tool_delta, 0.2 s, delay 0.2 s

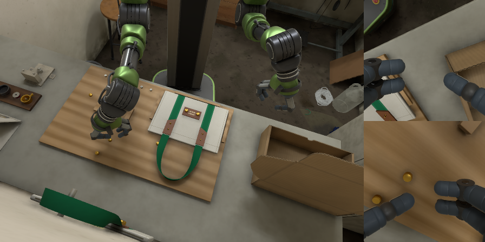R -194 743 318, 1 100 0, 92 -1 39, 21, tips 0 -19 129, 12 19 131, -12 19 130. L 361 659 424, 0 100 0, 67 0 -74, 41, tips 0 30 130, 12 -28 131, -12 -28 131. Base. Camera 800, 6 89 46, 100 -7 0

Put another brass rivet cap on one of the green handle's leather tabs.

R502471513501500502499t500500500i500500500m500500500 L500500500500500500501t500500500i500500500m500500500 B500500500
